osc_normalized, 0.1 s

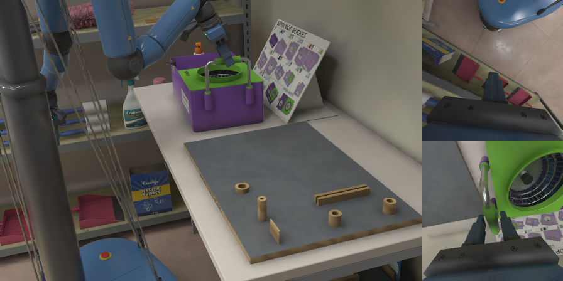R 470 -192 1041, 35 -17 -92, 40 91 -1, 34. L 73 431 671, 0 0 -100, -100 -3 0, 0. Base. Camera -473 -1397 1487, 52 74 -43, 80 -60 -6

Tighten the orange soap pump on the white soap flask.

[0.001, 0.000, 0.041, 0.000, 0.000, 0.000, 0.27, 0.000, 0.000, 0.000, 0.000, 0.000, 0.000, 1.00, 0.000, 0.000, 0.000]
